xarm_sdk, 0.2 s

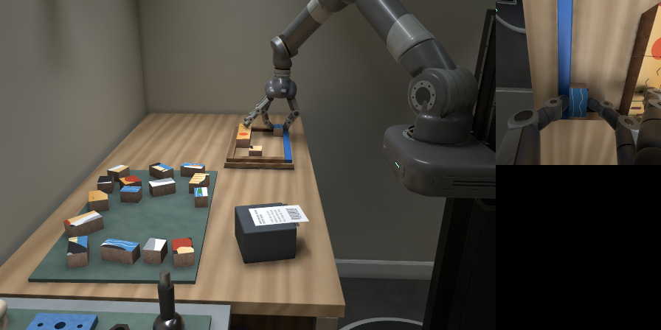R 426 -540 60, 4 1 -100, 100 2 4, 31, tips 0 -29 176, 30 115 165, 0 25 178, -30 116 164. Base. Camera 457 1046 527, 5 -93 -37, -100 -5 0
arm.set_servo_cartesian([426.3, -539.8, 59.6, 177.6, -0.4, 90.9])
arm.set_gripper_position(171)
arm.move_thumb(0.0, -28.6, 175.9)
arm.move_index(30.3, 115.4, 164.7)
arm.move_middle(0.0, 25.4, 177.7)
arm.move_ring(-30.3, 116.0, 164.5)
base.move(0.0, 0.0, 0.0)

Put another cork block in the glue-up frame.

arm.set_servo_cartesian([426.3, -540.0, 59.0, 177.6, -0.4, 90.9])
arm.set_gripper_position(158)
arm.move_thumb(0.0, -27.4, 175.8)
arm.move_index(30.3, 115.7, 164.0)
arm.move_middle(0.0, 24.4, 177.7)
arm.move_ring(-30.3, 117.5, 164.0)
